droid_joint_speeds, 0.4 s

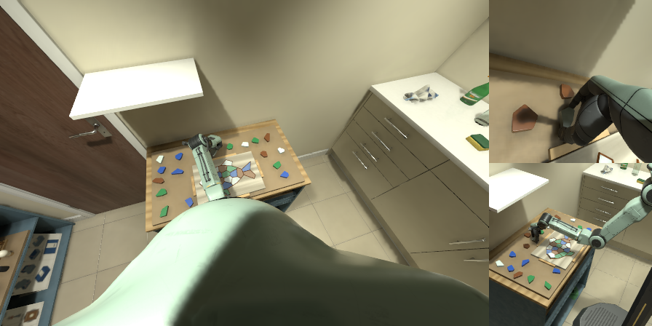R joints -13 23 76 -25 -72 45, 720 77 38, 0 0 -100, 87 -49 0, 30, tips 20 22 149, 20 90 150, 8 53 89, -14 48 79. Torso joints 676. Base. Camera 98 -12 862, 52 -9 -85, -17 -99 0

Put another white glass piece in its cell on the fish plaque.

[0.00, 0.00, 0.08, 0.01, -0.07, -0.03, 0.88, 0.002, 0.011, -0.002, 0.002, -0.009, -0.002, 0.000, 0.000, -0.010, 0.001, 0.000, -0.009, 0.000, 0.000, 0.000, 0.000]
